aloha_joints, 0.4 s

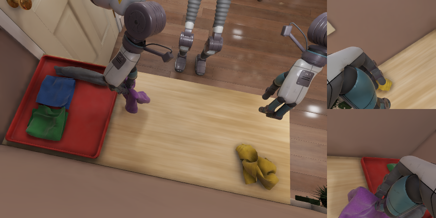R joints 145 54 -122 113 63 -83 107, 740 -327 176, -1 0 -100, 70 -71 0, 0, tips 22 48 154, 32 65 155, 8 63 156. L joints 144 53 -119 120 57 -52 75, 729 160 194, 8 -8 -99, -99 14 -10, 32, tips 21 -32 153, 30 -84 154, 6 -84 155. Torso joints 401. Base. Camera 980 -177 765, -29 -1 -96, -14 99 3
[2.517, 0.929, -2.085, 2.101, 0.991, -0.907, 1.303, 0.26, 0.021, -0.032, 0.153, 0.030, -0.084, 0.154, 0.006, -0.084, 0.155, 2.531, 0.942, -2.132, 1.972, 1.094, -1.450, 1.859, 0.00, 0.022, 0.048, 0.154, 0.032, 0.065, 0.155, 0.008, 0.063, 0.156, 0.401, 0.000, 0.000, 0.000]

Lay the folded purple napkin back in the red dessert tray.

[2.518, 0.929, -2.085, 2.102, 0.991, -0.909, 1.303, 0.27, 0.021, -0.033, 0.153, 0.030, -0.084, 0.154, 0.006, -0.084, 0.155, 2.512, 1.146, -2.085, 1.962, 1.028, -1.237, 1.428, 0.00, 0.026, 0.083, 0.137, 0.029, 0.043, 0.144, 0.007, 0.048, 0.147, 0.401, 0.000, 0.000, 0.000]
